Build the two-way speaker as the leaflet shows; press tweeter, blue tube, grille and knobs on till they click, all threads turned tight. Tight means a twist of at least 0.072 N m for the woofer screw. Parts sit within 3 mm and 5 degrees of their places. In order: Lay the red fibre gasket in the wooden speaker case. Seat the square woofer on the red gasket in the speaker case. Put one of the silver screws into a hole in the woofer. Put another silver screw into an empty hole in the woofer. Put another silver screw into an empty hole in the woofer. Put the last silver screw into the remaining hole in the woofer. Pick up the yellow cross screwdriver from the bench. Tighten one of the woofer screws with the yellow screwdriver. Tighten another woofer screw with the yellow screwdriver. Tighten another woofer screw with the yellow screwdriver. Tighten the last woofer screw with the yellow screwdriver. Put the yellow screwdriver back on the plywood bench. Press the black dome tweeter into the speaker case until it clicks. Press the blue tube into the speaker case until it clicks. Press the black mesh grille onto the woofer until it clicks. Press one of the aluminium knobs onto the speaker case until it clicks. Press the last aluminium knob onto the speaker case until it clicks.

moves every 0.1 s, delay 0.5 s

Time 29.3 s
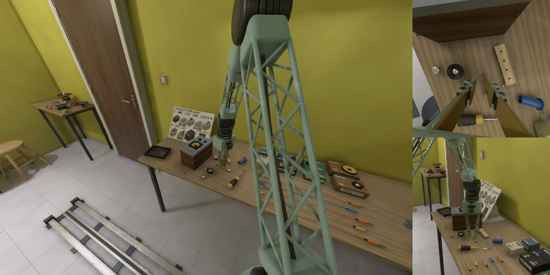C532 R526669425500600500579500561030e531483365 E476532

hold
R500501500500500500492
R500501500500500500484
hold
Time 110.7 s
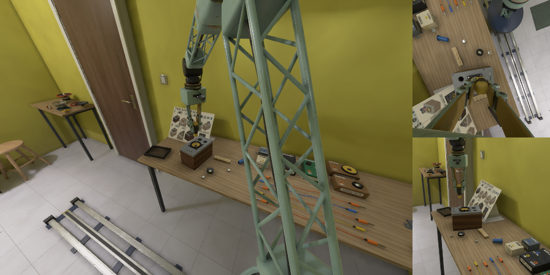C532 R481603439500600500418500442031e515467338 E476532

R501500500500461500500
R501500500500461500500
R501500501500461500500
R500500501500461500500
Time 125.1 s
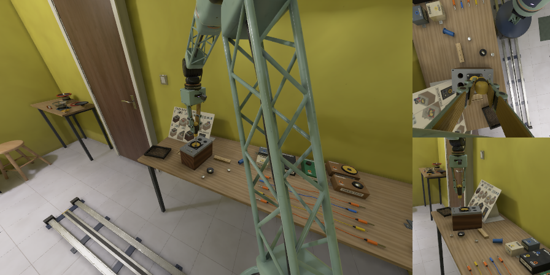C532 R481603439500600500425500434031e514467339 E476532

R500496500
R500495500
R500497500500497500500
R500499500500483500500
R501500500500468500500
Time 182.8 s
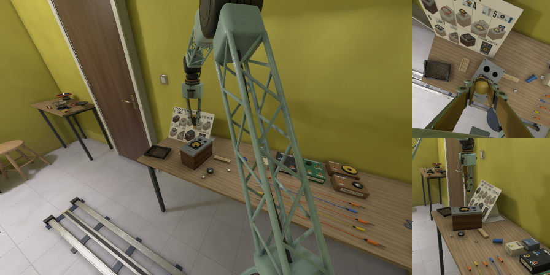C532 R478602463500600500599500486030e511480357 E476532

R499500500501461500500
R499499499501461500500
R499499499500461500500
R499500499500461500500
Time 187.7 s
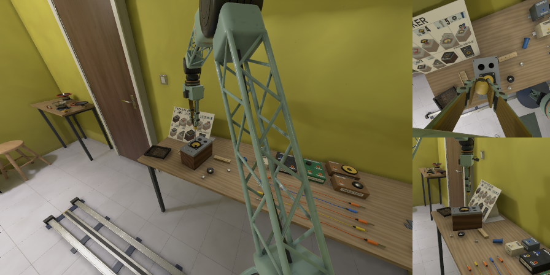C532 R478603463501600500561500421030e511479356 E476532

R500504500500526500500
R500504500500514500500
hold
hold
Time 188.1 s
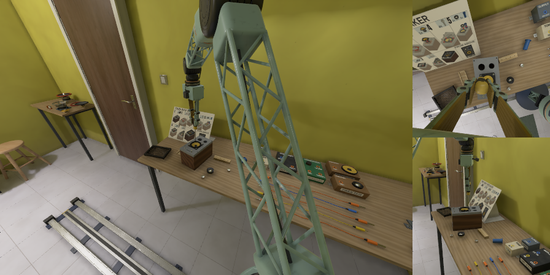C532 R478604463500600501560500420030e511479356 E476532

R500503500500494500500
R500500500500488500500
R500492500500490500500
R500485500
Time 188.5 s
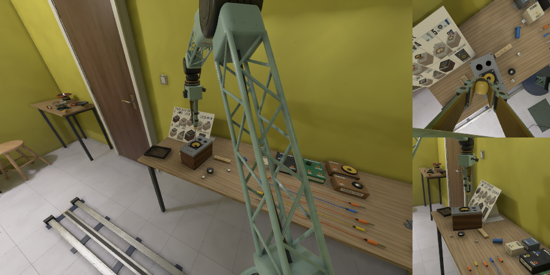C532 R478604463501600500537500407030e511479357 E476532

R500487500
R500496500500498500500
R499500499500484500500
R497499498499468500500
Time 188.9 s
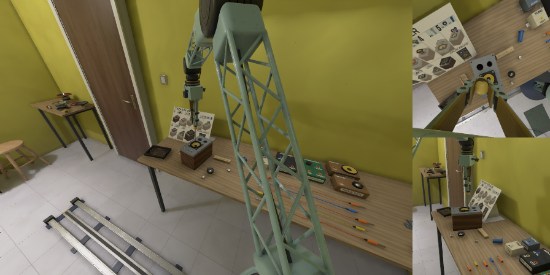C532 R478603463501600500547500412030e511479356 E476532

R496498497499462500500
R496499496500461500500
R495498495500461501500
R495498495500460501500
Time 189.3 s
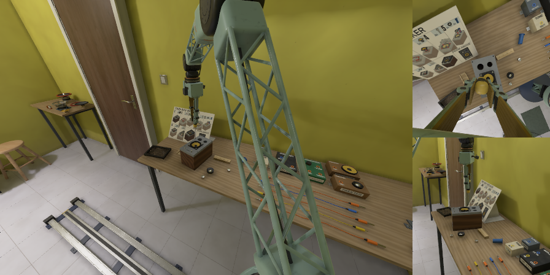C532 R478599463500600500553500415030e511478355 E476532

R495499495500460500500
R495499495500460500500
R495499495500460500500
R495499495499460500500
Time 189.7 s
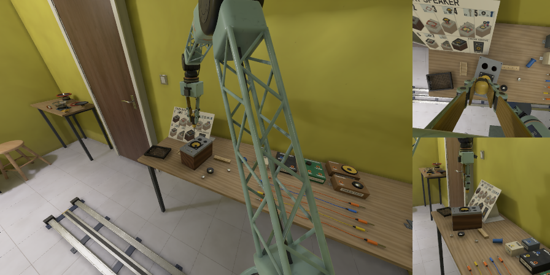C532 R477599461500600500591500458030e511478355 E476532

R495500495500460500500
R495500495500460500500
R495499494500460500500
R495500494500461500500
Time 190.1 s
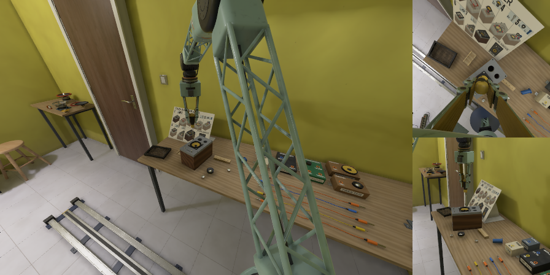C532 R474598459500600500598500519030e510477353 E476532

R495501494500461500500
R496500494500460500500
R496500494500460500500
R495500494500460500500
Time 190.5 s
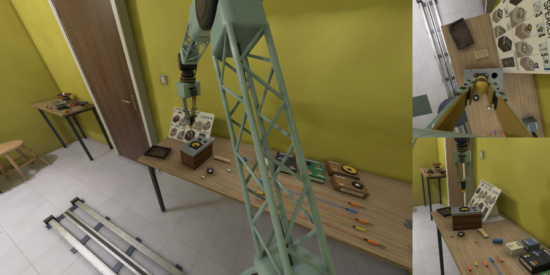C532 R472598457500600500568500573030e509476351 E476532

R495500494499460500500
R497500493499460500500
R497501494500460501500
R497501494500460501500
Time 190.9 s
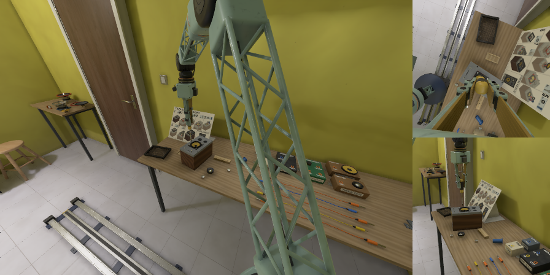C532 R470598454500600500513500599030e508475349 E476532

R498501495500460500500
R499502496500460500500
R500502498500460500500
R500501499500460500500
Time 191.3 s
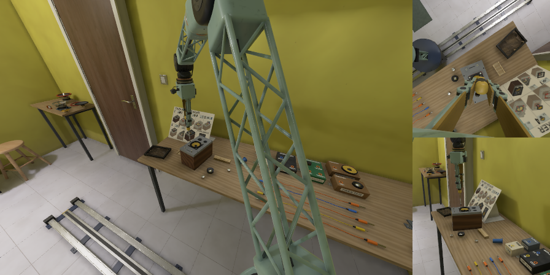C532 R468599451500600500453500588030e508474348 E476532

R500501499500460500500
R501501499500468500500
R501501500500484500500
hold
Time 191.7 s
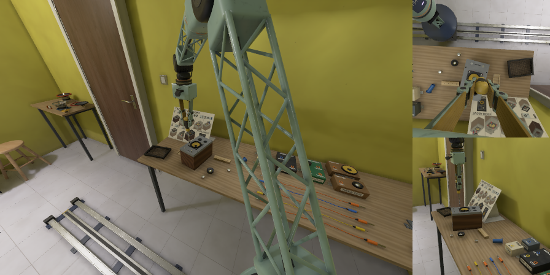C532 R467600449500600500410500544030e507473346 E476532

hold
hold
hold
R500501500
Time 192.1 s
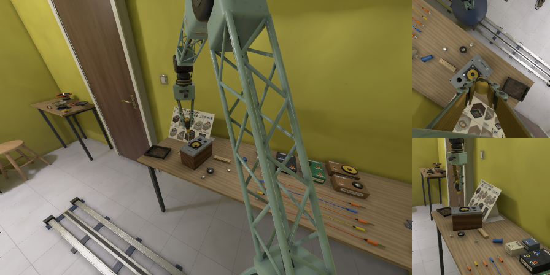C532 R468600449500600500400500493030e507473346 E476532

R499503499
R499504499
R500505500500499500500
R500504500
R500503500500503500500
R500502500500517500500
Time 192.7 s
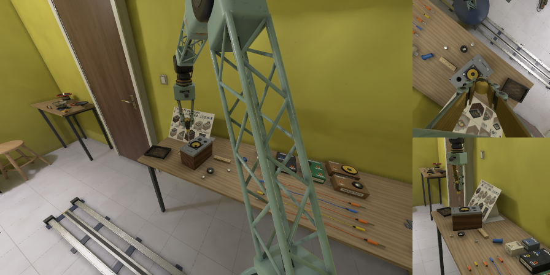C532 R468601449500600500400500492030e507473346 E476532

R499502500500531500500
R499503501500538500500
R499503501500539500500
R499503501500539500500
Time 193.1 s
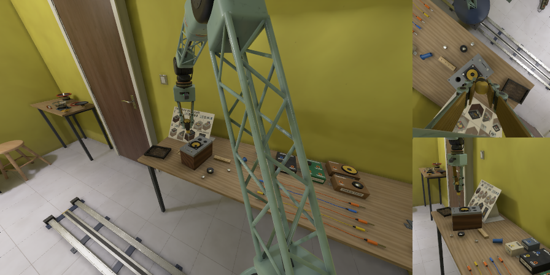C532 R467602449500600500400500492030e507473347 E476532

R499503501500539500500
R499503501500539500500
R499503501499539500500
R500503501500540500500
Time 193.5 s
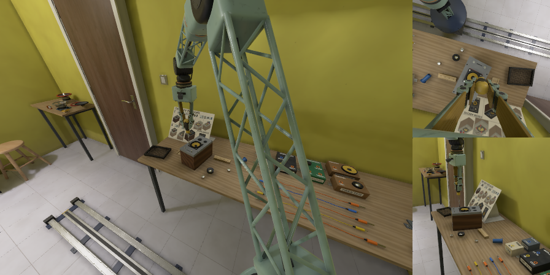C532 R467603449500600500408500538030e507474347 E476532

R500503501500541500500
R500503501500541500500
R500503501499540500500
R500503501500540500500
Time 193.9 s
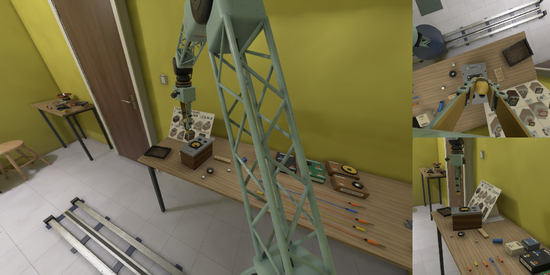C532 R467603450500600500446500584030e507474347 E476532

R501503501500541500500
R501503501500541500500
R501503501500541501500
R501503500500541500500
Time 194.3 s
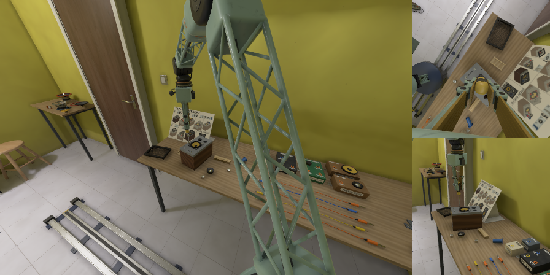C532 R467603450500600500505500600030e507474348 E476532

R501503500500541500500
R501503500500541500500
R502503500500540501500
R501503500500540501500
